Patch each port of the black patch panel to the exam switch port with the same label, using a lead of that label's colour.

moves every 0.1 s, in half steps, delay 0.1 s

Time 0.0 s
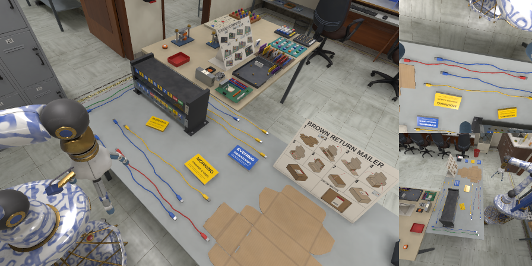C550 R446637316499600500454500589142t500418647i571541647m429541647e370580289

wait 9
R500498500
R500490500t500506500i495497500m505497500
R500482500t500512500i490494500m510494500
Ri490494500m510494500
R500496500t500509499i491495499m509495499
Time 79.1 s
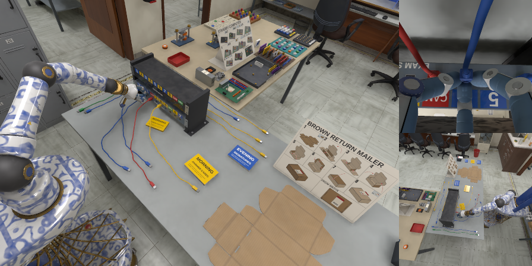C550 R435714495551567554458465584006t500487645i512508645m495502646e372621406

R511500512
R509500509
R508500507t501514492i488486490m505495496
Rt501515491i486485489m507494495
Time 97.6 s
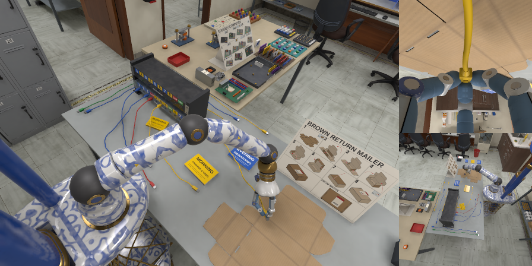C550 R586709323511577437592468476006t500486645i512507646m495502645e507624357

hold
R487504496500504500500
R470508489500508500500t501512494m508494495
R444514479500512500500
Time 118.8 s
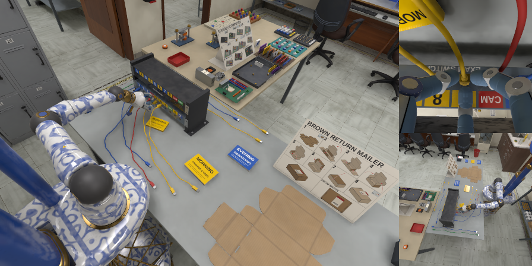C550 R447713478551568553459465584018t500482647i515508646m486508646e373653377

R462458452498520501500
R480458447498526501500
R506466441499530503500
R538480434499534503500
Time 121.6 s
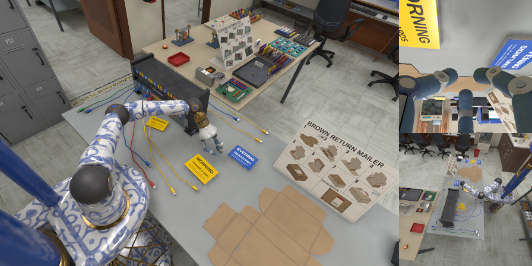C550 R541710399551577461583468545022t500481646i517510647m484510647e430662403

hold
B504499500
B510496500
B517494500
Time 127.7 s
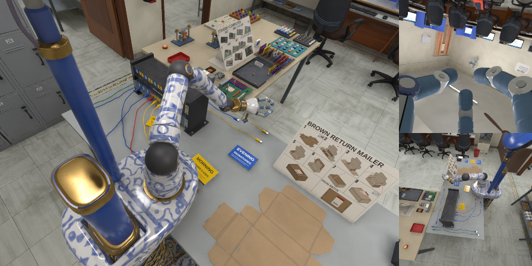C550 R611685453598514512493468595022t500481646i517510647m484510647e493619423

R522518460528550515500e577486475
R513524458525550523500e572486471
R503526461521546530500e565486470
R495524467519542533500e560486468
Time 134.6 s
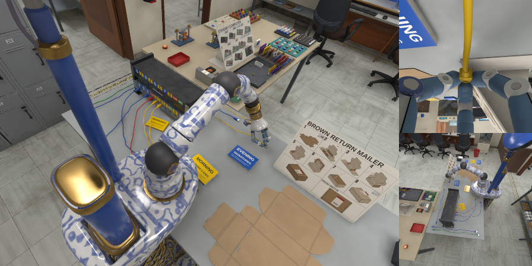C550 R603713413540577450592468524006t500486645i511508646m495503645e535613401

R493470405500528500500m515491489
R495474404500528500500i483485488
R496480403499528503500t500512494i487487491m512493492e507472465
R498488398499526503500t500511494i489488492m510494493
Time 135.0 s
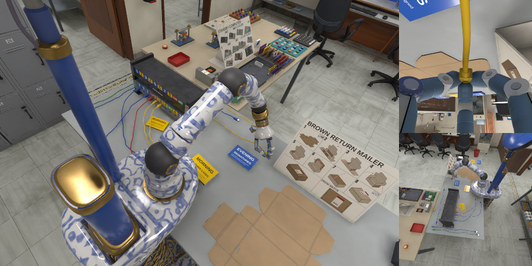C550 R602707392529577443595468504005t500486645i511507645m495502645e537604392

R497498396498524501500t500513494i487487491m512493492
R501504394498522501500t500510495i490488493m509494495
R501506399500520500500
R502504401500520500500
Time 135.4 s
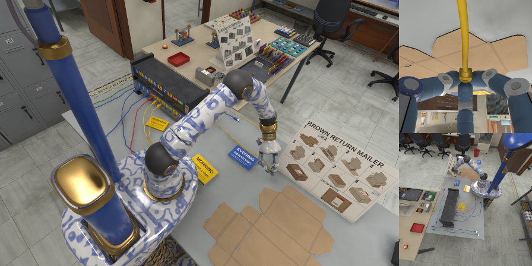C550 R601707370518577439594468488006t500486645i512507646m496502646e539600384

R500504406500520500500t500511494m508495494
R501504417500518500500
R500504437500514500500e510502484
R500502460498508501500e505502493
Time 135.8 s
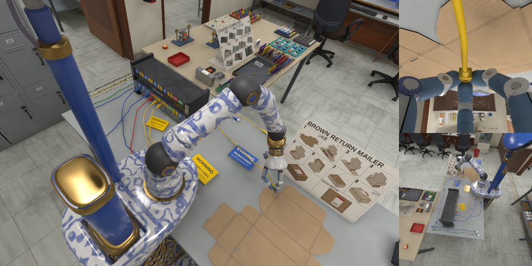C550 R601708350510577437591468475006t500486645i512507646m496502646e543598376

R500500482
hold
hold
hold
hold
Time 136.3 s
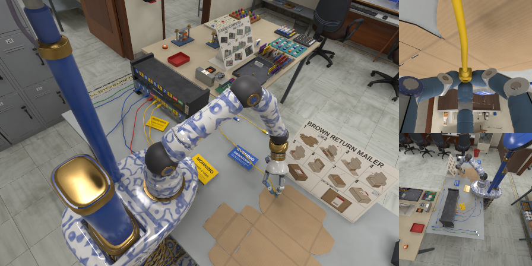C550 R601708347508577436591468473006t500486645i512507646m496502645e544598375

Ri489488492m507495495 B499500500
B492501500
B478502500
B463503499
B452503499
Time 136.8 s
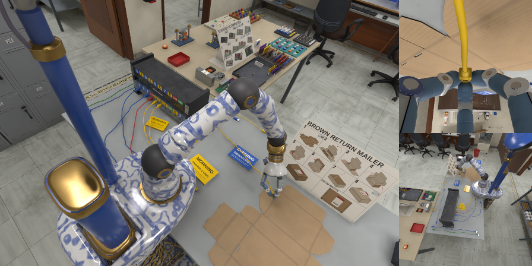C550 R597709343508576436591468473006t500486645i512507646m496502645e541599372

R499498498502500499500 B446504499
R500500500 B445504499
Rt501512494m506495496 B448504499
B455503499
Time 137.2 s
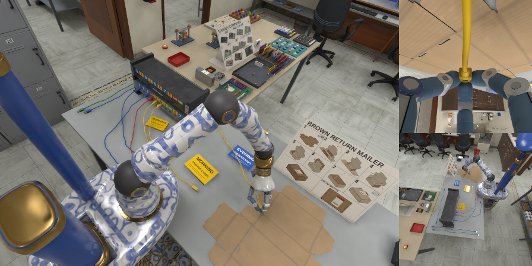C550 R579708326508577437591468473006t500486645i512507646m496502645e525598357

B467503499
B482501500
hold
hold
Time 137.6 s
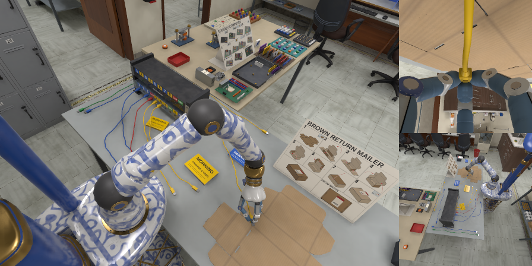C550 R570708317508577437591468473006t500486645i512507646m495502646e514598346

hold
Rt501512493m505496496
hold
hold
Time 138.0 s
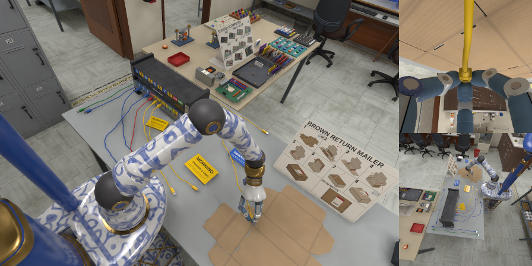C550 R571708318508577437591468473006t500486645i512507646m495502646e514598346

hold
hold
R487506497500504500500
R472516494500510500500
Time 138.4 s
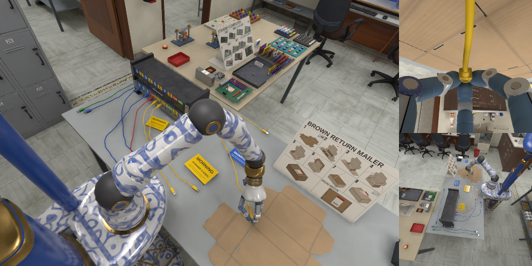C550 R570709318508577437591468472006t500486644i512507646m495502645e514598346

R450530489500520500500t501512494i488487491m505496497
R430540486500526500500
R420546484500530500500
R416548484500532500500t501513493i487487490m506496496
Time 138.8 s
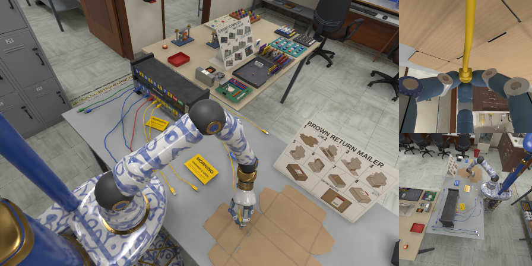C550 R558716315498577436585468459006t500486644i512507646m495502645e514600347

R420544484500530500500t501515492i485485489m508494495
R427538485501528502500t501516491i483484487m510493493e513512491
R442534487501522502500t501517490i483484486m511493492e516512487
R456530489500516500500t501517491
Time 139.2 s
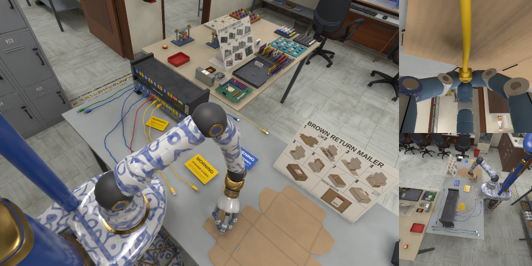C550 R541725312484577438574468442006t500486644i512507646m496502645e516602348

R475522495500510500500t501514493i485485489m507495496
R490512498t501511495i488487492m504497498
R497506499t501511494i488487491m504497497
Rt501513493
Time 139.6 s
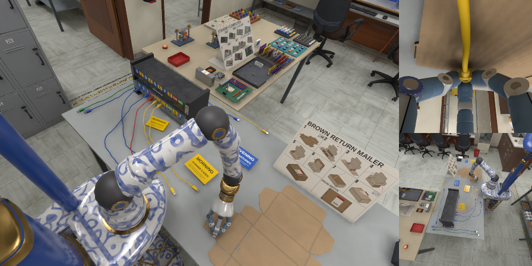C550 R536729311481576438571468437006t500486645i512507646m495502646e518605347

Rt501513493
hold
Rt501509495i490491493m503497498
Rt500503498i497496498m501499499
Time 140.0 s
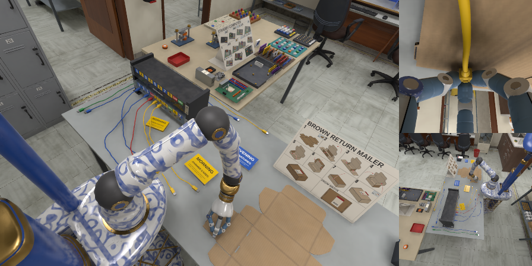C550 R536729311481576439571468437006t500486645i512507646m495502645e519605347

Rt500499500i501500500m499500500
Rt500499500i501500500m499501500
Rt500498500i502501500m498501500
Rt500498500i502501500m497502500
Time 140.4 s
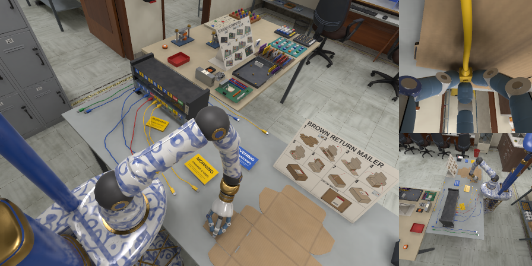C550 R536729311481576439571468437009t500484645i514508646m494503645e519605347

hold
hold
R500496500t500499501m494504501
R500484500i501500500m492505501
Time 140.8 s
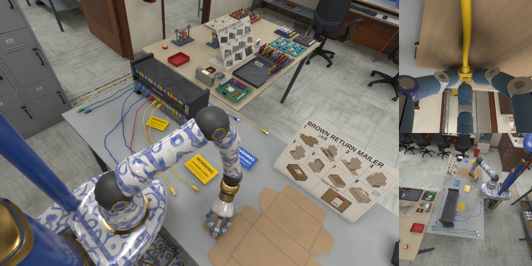C550 R536729311481576439571468437014t500482645i515509646m492504645e519605347

R501470502
R503466510t500500501
R505468515
R504480512
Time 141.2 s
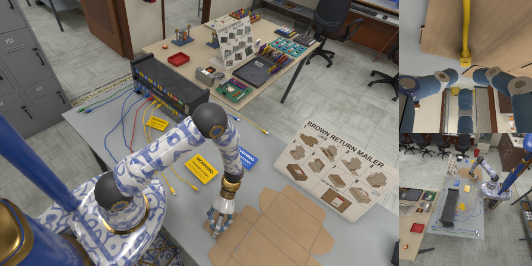C550 R537723312481577439571468437020t500481646i516509646m484509646e516601346

hold
hold
hold
R502496508500494500500t500499500
R501490520500484500500
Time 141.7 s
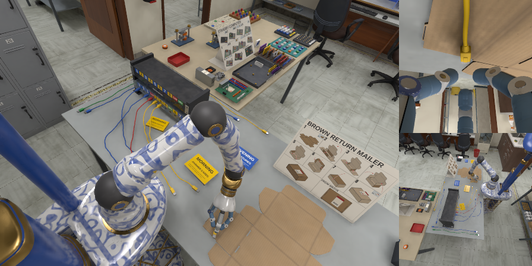C550 R537721313481576439571468437021t500482647i516509646m484509646e515600346

R500488540500468500500
R502488562500454500500
R505490580500444500500e451486554
R505494589500440500500
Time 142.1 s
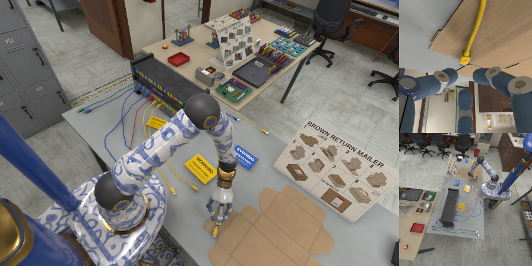C550 R538719321495577436583468455021t500481647i516509646m484509646e510597351

R504496592500438500500
R505494594500438500500
R504494592500438500500
R505496594500436500500
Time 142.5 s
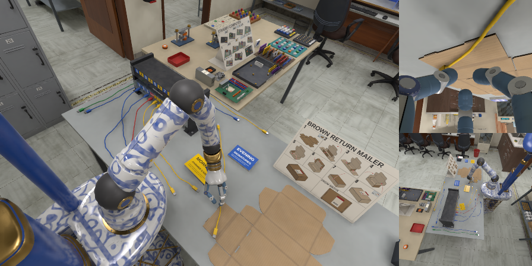C550 R540718341524577440595468496021t500481647i516509646m484509646e499594361

R506496591500438500500
R507494589502440499500e455494527
R506494591502438499500e456494524
R506494591499436498500e466494517
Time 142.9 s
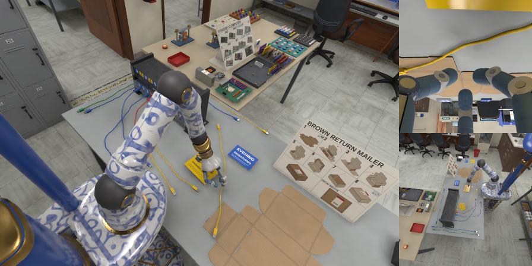C550 R542717362548577457586468540021t500481647i516509646m484509646e490593368

R508494590500436500500e474494511
R508494588502438499500
R508494588502438499500
R509494589500438500500
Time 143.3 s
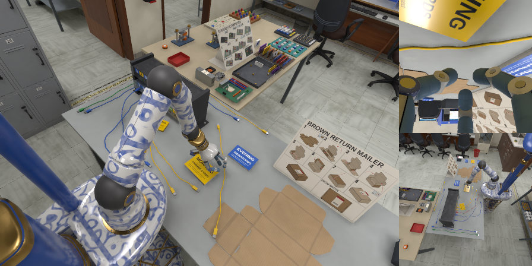C550 R544716382562577484558468575021t500481647i516509646m484509646e484592371

R509494589500438500500
R509494589502436499500
R512494590502436499500
R514494589502438499500
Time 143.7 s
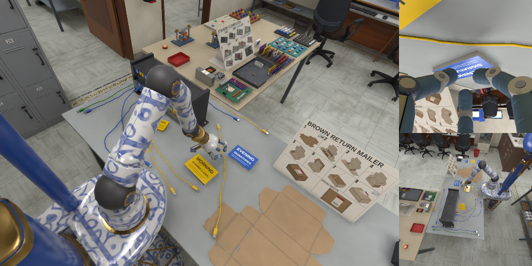C550 R545715403563577514518469593021t500481647i516509646m484509646e484592371

R512494590502438499500
R512494590503436501500e570516462
R515494591501436502500e580524455
R517494588501438502500e583534456
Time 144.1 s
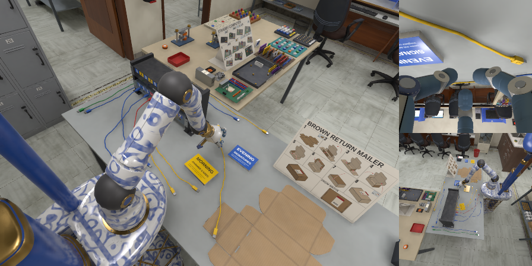C550 R547714424549577541474469591021t500481647i516509646m484509646e494594366

R517492592502436499500
R516494588502436499500
R517502579503438501500
R517512565503442501500
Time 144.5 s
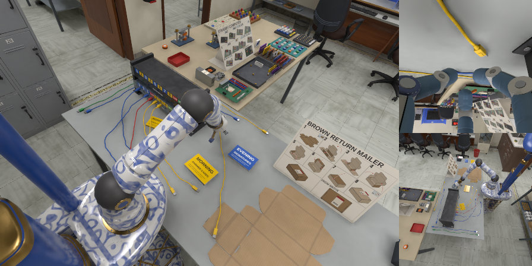C550 R548714445525578558435469569021t500481647i516509646m484509646e510604359

R517526543503448501500
R514538522503456501500
R511536508503468501500
R505526502503480501500
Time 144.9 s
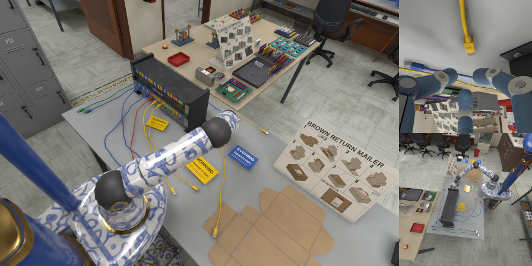C550 R550719455500578563413469539021t500481647i516509646m484509646e525624353

R502514499
R502504499503498501500
R502498499
hold
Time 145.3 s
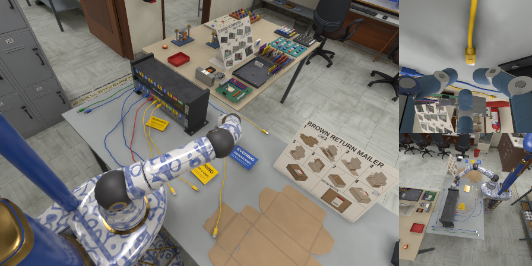C550 R550723456494577564410468530021t500481647i516509646m484509646e528632351

R500500500
R496508504500498500500
R492516511500496500500
R491522513500494500500
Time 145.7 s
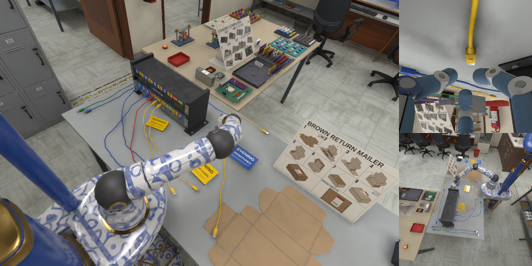C550 R550723456494576564410468529021t500481647i516509646m484509646e528633351

R491528513500494500500
R493528508500496500500
R497524504
R500516500
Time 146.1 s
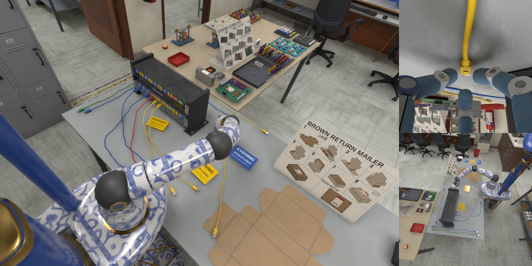C550 R548729458491577564409468526021t500481647i516509646m484509646e528639353

R500512500
hold
hold
R497506499t500503501i497498500m504498500
hold
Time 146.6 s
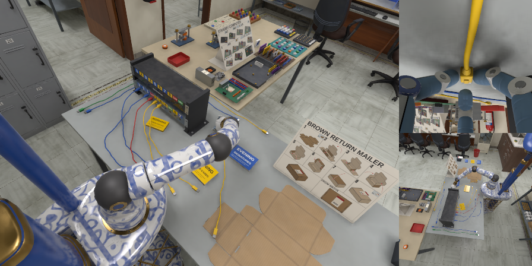C550 R548731459491576564409468526020t500483645i516510646m484509646e528641354

Rm504498500
Rt500497501i502500500m504498500
Rm504498500
Rm504497500
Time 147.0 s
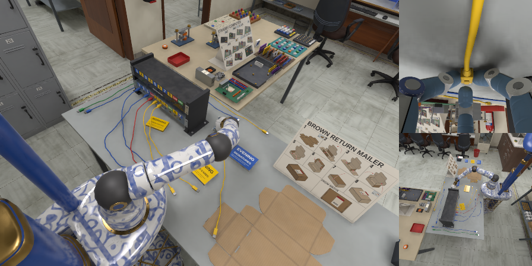C550 R548731458491576564409468526014t500486646i514510646m489507647e528641354

Rm504497500
Rm504497500
Rm505498500
Rt500501500i497497499m504498498
Rt500504498i494495497m506497495
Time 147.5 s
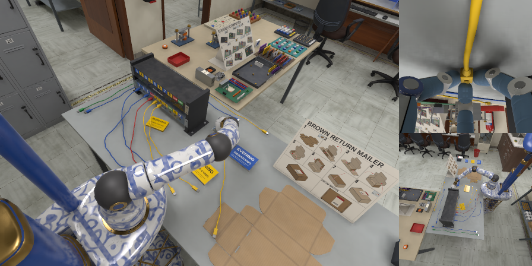C550 R548731458491576564409468526011t500485646i515510646m493504647e528641354

hold
R498498501t500504499m507496496
R500486500t500504499i494495497m507496497
R500474500t500506498i493495496
R499466498t500507497i491494496m507496496
